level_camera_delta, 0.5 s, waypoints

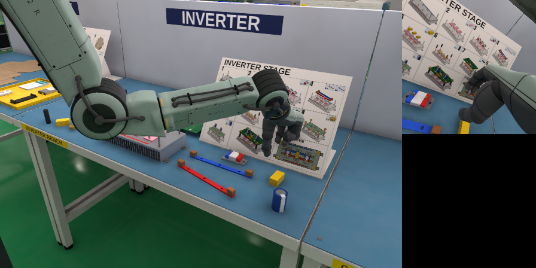R 211 427 747, -1 99 15, 69 -10 72, 53, tips 19 20 149, 31 92 150, 8 93 150, -13 48 80. Base. Camera 517, 0 46 89, 100 0 0

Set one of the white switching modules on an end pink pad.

R499500500500500500501t500500500i500500500m500500500r500500500 B487500524
